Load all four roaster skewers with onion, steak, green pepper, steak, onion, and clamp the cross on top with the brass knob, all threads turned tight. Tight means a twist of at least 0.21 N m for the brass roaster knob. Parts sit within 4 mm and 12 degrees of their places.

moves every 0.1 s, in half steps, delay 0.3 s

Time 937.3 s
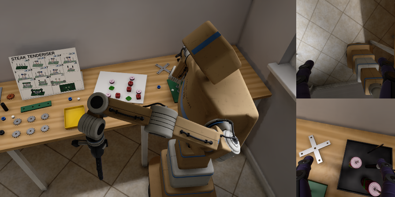C551 R572794596477582552591500540126t500426646i500573647e549773520 L457725357500600500492500600126t500575646i500426647e513662358

R411518450496500499500t500505500i500489500
R409516449496498499500t500505500i500488500
R406514449496496499500t500506500i500488500
R406512449496492499500t500508500i500488500
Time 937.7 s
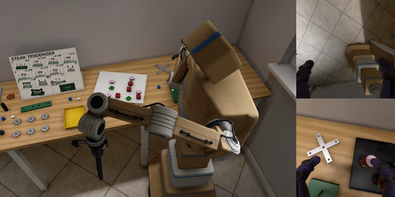C551 R558798588480584550592500538097t500442646i500556646e547776502 L457725357500600500492500600126t500575646i500426647e513662358

R406510449497486500500t500508500i500488500
R403508450497482500500t500508500i500488500
R400506447494478501500t500508500i500489500
R400506447494476501500t500508500i500495500
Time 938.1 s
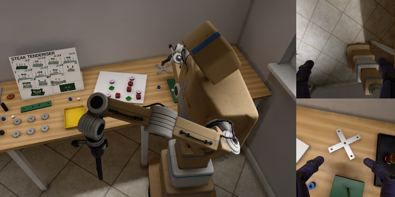C551 R537802577480586546591499541074t500450646i500541647e563777490 L457725357500600500493500600126t500575646i500426647e513662358

R400504447496478499500t500511500i500496500
R403502450496480499500t500512500
R403500450494482498500t500502500i500494499
R402498448494484498500t500502500i500499500
